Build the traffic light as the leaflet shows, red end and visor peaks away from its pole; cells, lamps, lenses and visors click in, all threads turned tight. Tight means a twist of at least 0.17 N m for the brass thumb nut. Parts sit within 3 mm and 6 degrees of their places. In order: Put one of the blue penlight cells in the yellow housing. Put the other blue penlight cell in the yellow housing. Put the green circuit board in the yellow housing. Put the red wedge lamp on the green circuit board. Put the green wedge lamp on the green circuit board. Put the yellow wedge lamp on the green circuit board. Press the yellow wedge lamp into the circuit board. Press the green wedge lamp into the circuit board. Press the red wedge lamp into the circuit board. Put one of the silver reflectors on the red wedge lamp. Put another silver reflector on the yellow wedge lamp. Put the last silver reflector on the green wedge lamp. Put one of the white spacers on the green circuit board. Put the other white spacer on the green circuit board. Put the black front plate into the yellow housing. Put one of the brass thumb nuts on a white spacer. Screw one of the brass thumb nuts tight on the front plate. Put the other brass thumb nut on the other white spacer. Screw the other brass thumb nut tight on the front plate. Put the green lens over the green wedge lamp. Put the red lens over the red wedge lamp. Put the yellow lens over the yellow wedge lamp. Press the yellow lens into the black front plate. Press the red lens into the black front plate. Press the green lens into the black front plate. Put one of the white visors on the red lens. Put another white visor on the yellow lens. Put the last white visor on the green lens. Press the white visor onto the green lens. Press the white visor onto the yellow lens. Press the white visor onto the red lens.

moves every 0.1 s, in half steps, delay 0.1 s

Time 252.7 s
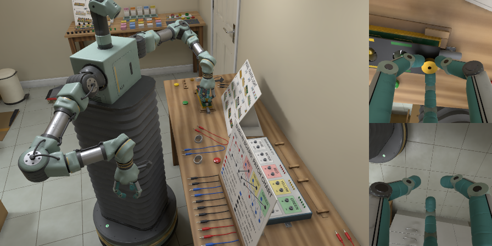C536 R439728450497600499490498400035t500475647i522513647m478513647e374666428 L528737638498600500566501425019t500516646i516491646m484491646e490645687

L496500499497662500500
L497500500496662499500
L497500500496662499500
L496500502496662499500
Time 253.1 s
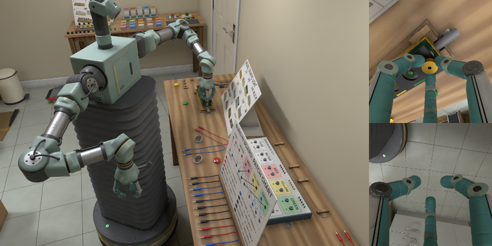C536 R439728450497600499490499400035t500475647i522513647m478513647e374666428 L528737638498600500489500401019t500516646i516491646m484491646e491644686

L496500502498662499500m511506495
L496500502498662499500
L496500502498662499500
L498500503497664500500
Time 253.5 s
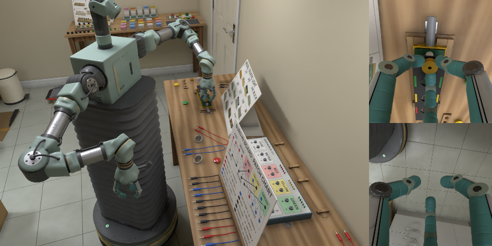C536 R439728450497600499490498400035t500475647i522513647m478513647e374666428 L527737638498600500419499441019t500516646i516491646m484491646e491643686

L498500503497662500500
L498500503497656500500
L499500502498616499500
hold
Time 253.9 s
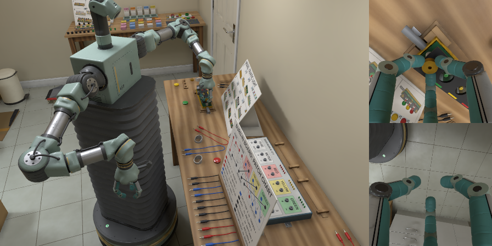C536 R439728450497600499490498400035t500475647i522513647m478513647e374666428 L527737638498600500402498520019t500516646i516491646m484491646e491643686

L499500502500532500500
hold
hold
hold
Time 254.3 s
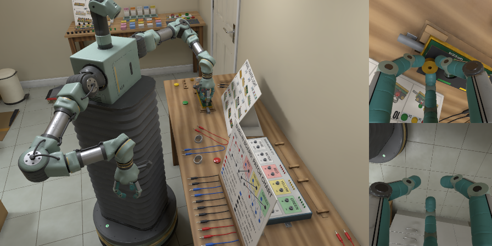C536 R439728450497600499490498400035t500475647i522513647m478513647e374666428 L527737638499600500408499540019t500516646i516491646m484491646e491643686

hold
L499498502498496499500t500494497i494505497m508503496
L500496500498490499500t500498499i498502499m503501499
L500496500498478499500t500501500i501500500m499500500
L498496499500460497500t500502500i502499500m498499500
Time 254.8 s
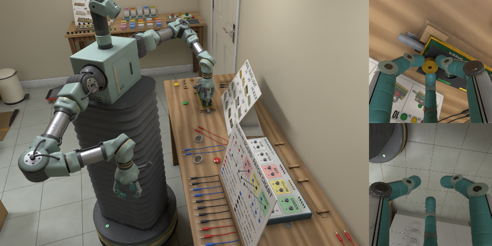C536 R439728450497600499490498400035t500475647i522513647m478513647e374666428 L527737638499600500407499538020t500517646i516491646m484491646e491643686

L498496499500422497500t500503500i502498500m497498500
L498496499500384497500t500503500i503497500m496498500
L498496499500354500500t500503500i502498500m497499500
L497496500500340500500t500503500m499499500
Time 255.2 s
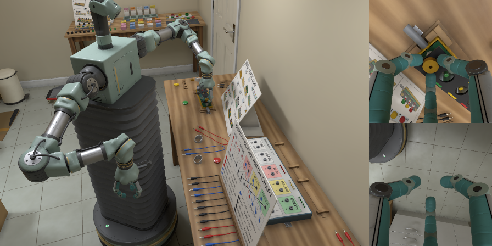C536 R439728450497600499490498400035t500475647i522513647m478513647e374666428 L528737638500600500400500498028t500521647i519489646m480489646e490643687

L499496502500334500500
L499498502500332500500i501500500m500499500
L497498500500332500500
L497498500500332500500
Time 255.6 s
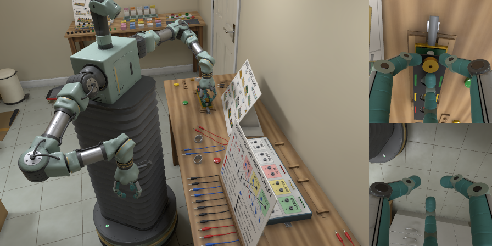C536 R439728450497600499490498400035t500475647i522513647m478513647e374666428 L528737638500600500436500424031t500523647i520488646m480488646e489645687

L497498500500332500500e503500500
L497498500500330500500
L497498500500330500500
L498496499500330500500
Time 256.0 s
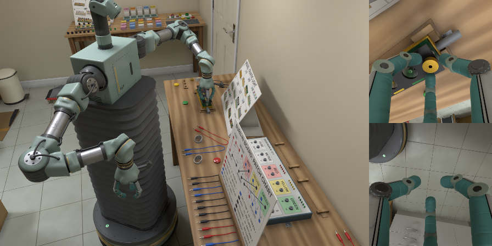C536 R439728450497600499490498400035t500475647i522513647m478513647e374666428 L528737638500600500517500402031t500523647i521488646m480488646e489645687

L497498500500332500500
L500496500500332500500
L499498502500332500500
L499498502500332500500
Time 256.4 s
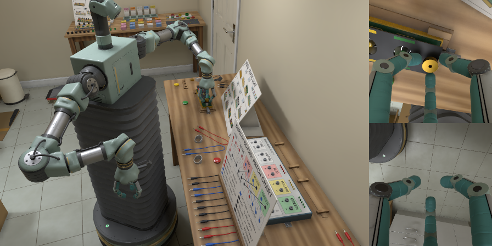C536 R439728450497600499490498400035t500475647i522513647m478513647e374666428 L528737638500600500587500450031t500523647i521488646m480488646e489646688

L499498502500332500500
L497498500500332500500e505500496
L497498500500330500500
L498498499500330500500
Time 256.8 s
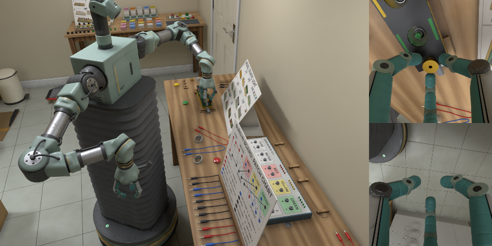C536 R439728450497600499490498400035t500475647i522513647m478513647e374666428 L528737638500600500594500535031t500523647i521488646m480488646e488647688

L498496499500330500500
L497498500500332500500
L499498502500332500500
L499498502499332502500
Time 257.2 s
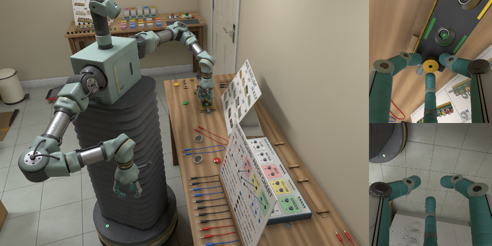C536 R439728450497600499490498400035t500475647i522513647m478513647e374666428 L528737638500600500533500594031t500523647i521488646m480488646e488648688

L499498502499332502500
L497496500500340500500
L497496500500380500500
L497496500500428500500
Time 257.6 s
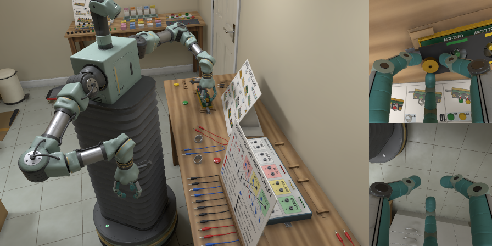C536 R439728450497600499490498400035t500475647i522513647m478513647e374666428 L528737638500600500451500587031t500523647i521488646m480488646e487649688

hold
hold
L500498500500496500500
hold
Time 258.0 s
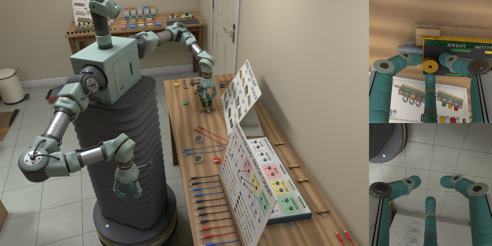C536 R439728450497600499490498400035t500475647i522513647m478513647e374666428 L528737638500600500433500574031t500523647i521488646m480488646e487649689

hold
L498498499500504500500t500496500i497502500m503502500
L498498499501510498500t500495500m504502500
L497498500501524498500t500495500i497502500m504502500
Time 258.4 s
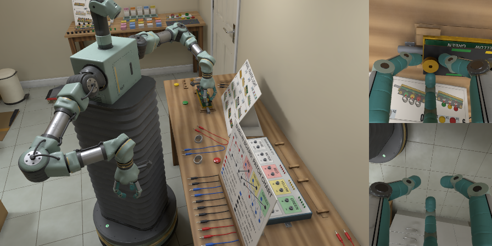C536 R439728450497600499490498400035t500475647i522513647m478513647e374666428 L528737638499600500433500574028t500521647i519489646m481489646e487649688

L497498500501542498500t500495500i496502500m504503500
L500498500500580500500t500500499m504503500e507490498
L500498500500616500500t500501500i496502501m500501500
L500498500500646500500t500496498i498502499m504501498
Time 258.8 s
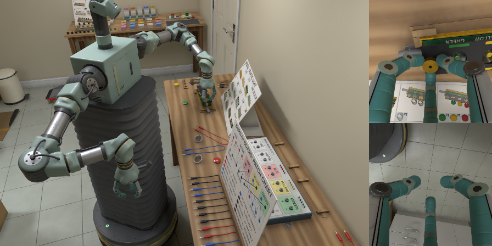C536 R439728450497600499490498400035t500475647i522513647m478513647e374666428 L528737638500600500454500589022t500519647i516490647m483491647e487649688

L499498502500660500500t500491497i495504496m507502496
L499498502500666500500t500490497i494506496m508503497
L497498500500668500500i493507495m508504496
L497498500500668500500t500491496i492509495m509505496
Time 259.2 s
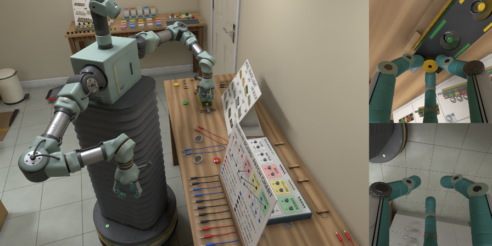C536 R439728450497600499490498400035t500475647i522513647m478513647e374666428 L528737638500600500532500595020t500518647i516489646m485491646e488648688

L497498500500668500500t500490496i490510494m510506495
L497498500498668499500
L497498500498668499500i491510494e505494496
L499498502500668500500m510505495
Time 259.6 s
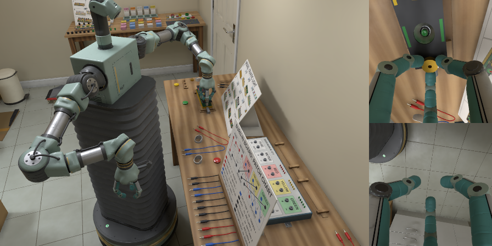C536 R439728450497600499490499400035t500475647i522513647m478513647e374666428 L528737638500600500593500536020t500517647i516489646m485491646e488648688

L499498502500670500500
L499498502500670500500
L499498502500670500500
L499498502500668500500i492511495e508492496
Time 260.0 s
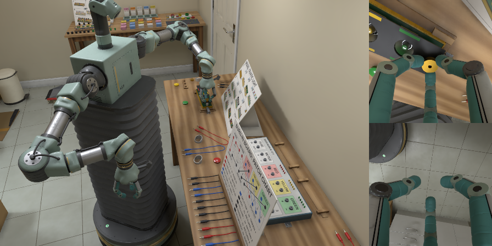C536 R439728450497600499490498400035t500475647i522513647m478513647e374665428 L528737638499600500587501451020t500517647i516489646m485491646e489647688

L499498502500668500500
L500498500498668499500
L500498500498668499500
L500498500498670499500
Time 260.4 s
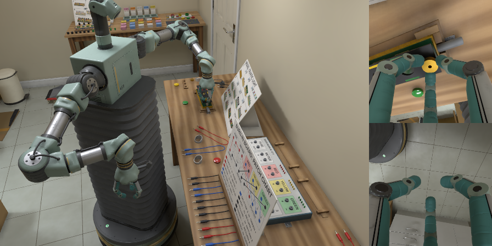C536 R439728450497600499490499400035t500475647i522513647m478513647e374666428 L528737638499600500519500402020t500517647i516490646m485491646e489646687

L500498500500670500500
L500498500500670500500e509490495
L500498500501668498500
L501498498498668499500
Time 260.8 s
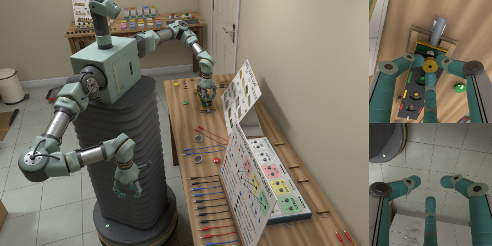C536 R439728450497600499490498400035t500475647i522513647m478513647e374666428 L528737638500600500437500423020t500517647i516490646m485491646e489645687

L500498497498668499500
L500498497500670500500
L498498499500662500500
L498498499500622500500
